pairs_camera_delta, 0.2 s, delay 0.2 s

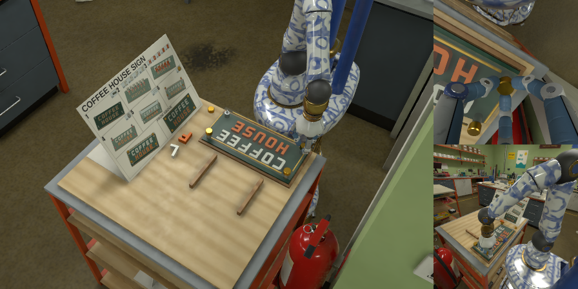R 292 1 1453, 0 61 79, 84 43 -33, 19, tips 0 -18 147, 14 9 146, -16 8 146. Base. Camera 1209, 1 -62 -79

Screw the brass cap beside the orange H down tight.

position x=+0 y=+0 z=+0 rotation rx=-0.4 ry=+30.1 rz=+39.0 grip=-15 thumb thumb_x=+0 thumb_y=+14 thumb_z=-6 index index_x=-15 index_y=-9 index_z=-8 middle middle_x=+16 middle_y=-9 middle_z=-8 | base forward=+0 left=+0 turn_left=+0.0
